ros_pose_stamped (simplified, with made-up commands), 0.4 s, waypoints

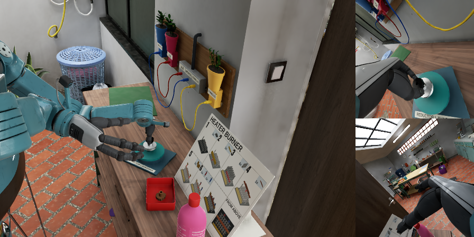R 507 -108 449, 92 30 -25, 31 -95 -3, 96, tips 15 -12 123, 21 106 124, 4 106 125. L 540 344 105, 0 0 -100, -5 -100 0, 15, tips 15 -25 124, 16 -66 125, 6 -44 72. Base. Camera 559 -697 877, 7 84 -54, 100 -6 5
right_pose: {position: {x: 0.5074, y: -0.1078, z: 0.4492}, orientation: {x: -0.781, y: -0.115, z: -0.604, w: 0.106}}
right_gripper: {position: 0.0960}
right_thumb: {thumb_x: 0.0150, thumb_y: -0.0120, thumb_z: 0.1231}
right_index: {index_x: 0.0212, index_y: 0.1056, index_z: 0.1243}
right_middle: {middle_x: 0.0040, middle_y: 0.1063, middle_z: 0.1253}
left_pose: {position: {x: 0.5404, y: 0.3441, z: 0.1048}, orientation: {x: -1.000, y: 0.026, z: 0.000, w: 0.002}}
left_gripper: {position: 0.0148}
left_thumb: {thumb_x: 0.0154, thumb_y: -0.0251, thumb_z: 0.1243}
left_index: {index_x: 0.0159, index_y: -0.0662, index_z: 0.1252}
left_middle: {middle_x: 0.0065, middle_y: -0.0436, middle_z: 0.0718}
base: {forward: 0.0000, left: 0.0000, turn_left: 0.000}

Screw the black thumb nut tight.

right_pose: {position: {x: 0.5077, y: -0.1075, z: 0.4493}, orientation: {x: -0.781, y: -0.115, z: -0.604, w: 0.106}}
left_pose: {position: {x: 0.5418, y: 0.3451, z: 0.1046}, orientation: {x: -0.959, y: 0.282, z: -0.001, w: -0.002}}
left_gripper: {position: 0.0006}
left_thumb: {thumb_x: 0.0171, thumb_y: -0.0459, thumb_z: 0.1183}
left_index: {index_x: 0.0185, index_y: -0.0468, index_z: 0.1191}
left_middle: {middle_x: 0.0065, middle_y: -0.0437, middle_z: 0.0670}
